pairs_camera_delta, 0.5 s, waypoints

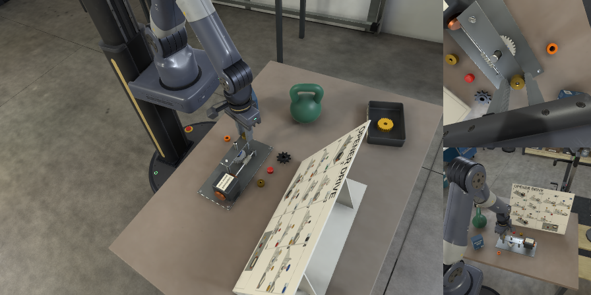R 73 -42 957, 17 62 77, -62 -55 57, 28. Base. Camera 1541, -17 -61 -77

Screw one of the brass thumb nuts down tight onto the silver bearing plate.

position x=+0 y=+0 z=+1 rotation rx=-10.6 ry=-39.4 rz=-49.2 | base forward=+0 left=+0 turn_left=+0.0
